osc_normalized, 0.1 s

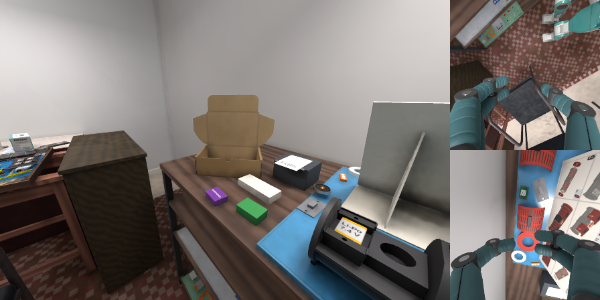R 389 -698 1025, 11 -7 -99, -63 77 -12, 27, tips 0 -23 130, 12 22 131, -12 22 131. L 359 260 985, 0 0 -100, -99 15 0, 53, tips 0 36 146, 12 -35 146, -12 -34 147. Base. Head -9 19. Camera 200 -15 1081, 93 -15 -32, -16 -99 0

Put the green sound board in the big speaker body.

[-0.091, -0.101, -0.031, 0.003, 0.025, -0.131, 0.57, 0.000, 0.000, 0.000, 0.000, 0.000, 0.000, 0.000, 0.000, 0.000, 0.000, 0.000, 0.000, 0.000, 0.000, 0.000, 0.16, 0.000, 0.000, 0.000, 0.000, 0.000, 0.000, 0.000, 0.000, 0.000, 0.000, 0.000, 0.000, 0.000, 0.000]
